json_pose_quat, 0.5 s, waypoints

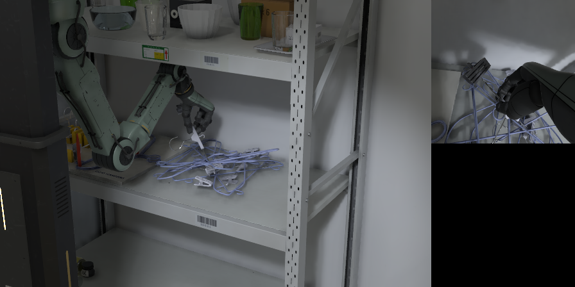R 660 -64 149, 5 22 -97, 83 -55 -8, 2, tips 19 46 148, 30 66 149, 8 69 150, -14 52 68. Base. Camera -1274 -1101 901, 84 41 -35, 44 -90 -1
{"arm": {"position": [0.660, -0.064, 0.149], "rotation": [0.086, -0.877, -0.466, -0.073], "gripper": 0.002, "thumb": [0.019, 0.046, 0.148], "index": [0.030, 0.066, 0.149], "middle": [0.008, 0.069, 0.150], "ring": [-0.014, 0.052, 0.068]}, "base": [0.000, 0.000, 0.000]}

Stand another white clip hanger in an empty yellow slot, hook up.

{"arm": {"position": [0.682, -0.110, 0.153], "rotation": [-0.035, -0.921, -0.367, -0.122], "gripper": 0.000, "thumb": [0.021, 0.068, 0.140], "index": [0.028, 0.059, 0.146], "middle": [0.007, 0.056, 0.144], "ring": [-0.014, 0.051, 0.068]}}
